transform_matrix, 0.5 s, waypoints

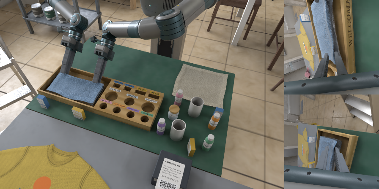R 635 -326 815, 76 2 -64, -64 -2 -76, 22. L 629 -146 815, 76 3 -64, -64 -2 -77, 22. Camera 1239 329 1579, -61 -24 -76, -38 92 2
right matrix: 0.030 -0.645 0.764 0.635 -1.000 -0.019 0.023 -0.326 0.000 -0.764 -0.645 0.815; gripper: 0.022
left matrix: 0.035 -0.643 0.765 0.629 -0.999 -0.021 0.028 -0.146 -0.002 -0.765 -0.644 0.815; gripper: 0.022

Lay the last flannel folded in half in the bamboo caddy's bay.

right matrix: 0.029 -0.786 0.617 0.586 -1.000 -0.021 0.020 -0.326 -0.003 -0.617 -0.787 0.875
left matrix: 0.034 -0.788 0.615 0.581 -0.999 -0.025 0.024 -0.147 -0.003 -0.616 -0.788 0.875
